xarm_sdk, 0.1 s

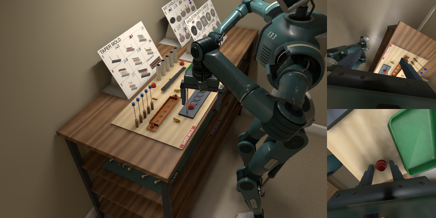R 358 -296 888, 0 0 -100, 86 -50 0, 44. L 350 349 1158, 0 0 -100, 100 -7 0, 110. Base. Camera 281 1065 1742, 21 -73 -65, -97 -23 -5
right.set_servo_cartesian([357.7, -296.3, 887.5, 180.0, -0.1, 59.7])
right.set_gripper_position(341)
left.set_servo_cartesian([349.9, 349.4, 1157.6, -180.0, 0.0, 86.1])
left.set_gripper_position(850)
base.move(0.0, 0.0, 0.0)

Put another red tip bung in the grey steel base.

right.set_servo_cartesian([357.8, -296.4, 887.7, 180.0, -0.1, 59.7])
right.set_gripper_position(140)
base.move(-0.1, 0.0, 0.0)
